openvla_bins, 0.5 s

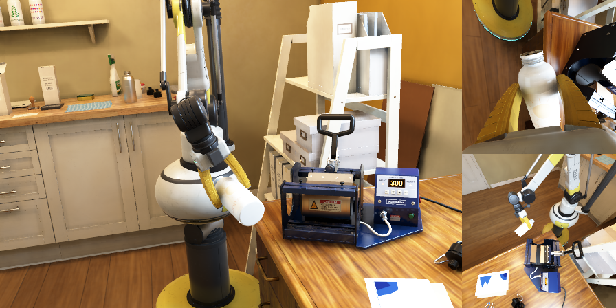R 3 111 1208, 40 80 44, 82 -53 22, 72. Camera 574, -7 -96 -28

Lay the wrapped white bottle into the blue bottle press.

127 129 159 98 62 134 143
